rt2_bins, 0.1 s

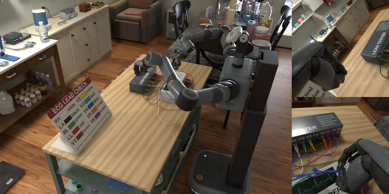R 486 -205 171, 7 34 -94, 59 -77 -24, 0, tips 16 40 106, 24 48 107, 6 45 64, -14 43 56. L 613 140 294, 16 -11 -98, -83 51 -20, 0, tips 14 -41 121, 24 -49 125, 6 -51 125, -13 -52 121. Base. Camera 50 1495 1129, 30 -76 -57, -93 -36 0

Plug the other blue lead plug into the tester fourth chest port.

0 127 119 130 128 128 138 254 128 128 128 128 128 128 128 128 128 128 128 128 128 128 128 128 128 128 255 128 128 128 128 128 128 128 128 128 128 128 128 128 128 128
